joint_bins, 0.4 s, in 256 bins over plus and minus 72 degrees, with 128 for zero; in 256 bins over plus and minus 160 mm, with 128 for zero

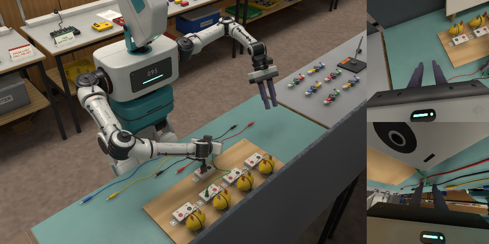R joints 77 11 -103 76 139 -52 94, 356 151 18, -45 68 -58, -83 -55 0, 30. L joints 68 98 -64 122 86 -58 15, 453 417 153, 55 -11 -83, -20 -98 0, 30. Torso joints 274. Base. Camera 1144 -640 1035, -61 49 -63, 64 77 -2

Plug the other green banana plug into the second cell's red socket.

128 128 128 128 128 128 128 0 128 128 128 128 128 128 128 60 128 128 128 128
